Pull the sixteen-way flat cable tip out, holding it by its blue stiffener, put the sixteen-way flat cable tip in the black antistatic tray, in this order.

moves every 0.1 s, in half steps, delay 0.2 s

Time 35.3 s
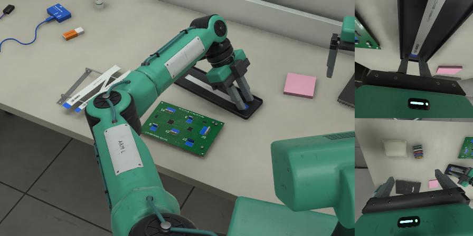C547 R586704464500600500404500529110e656663406 L538768515544584467560500580028e461718455

L500442498e503472507
L502422498500500500531e503466507
L502426498e507470507
L500442498e507476505
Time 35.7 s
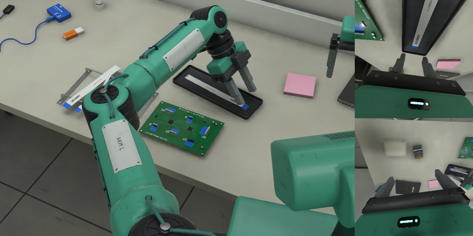C547 R586704464500600500404500529110e656663406 L538757515544584467560500580060e460712456

L500466498
hold
hold
hold
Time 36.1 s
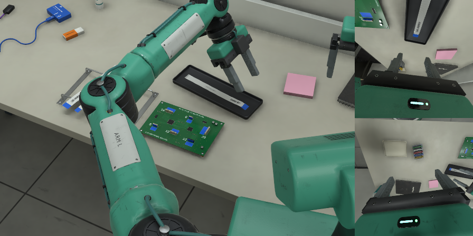C547 R586704464500600500404500529110e656663406 L538750515543584467560500580060e460709456

hold
hold
hold
hold
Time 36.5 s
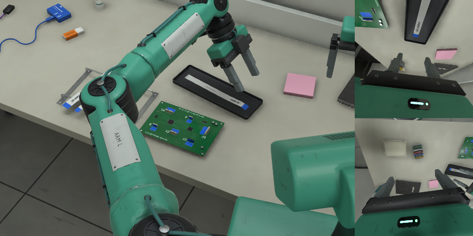C547 R586704464500600500404500529110e656663406 L538750515543584467560500580060e460709456

hold
hold
hold
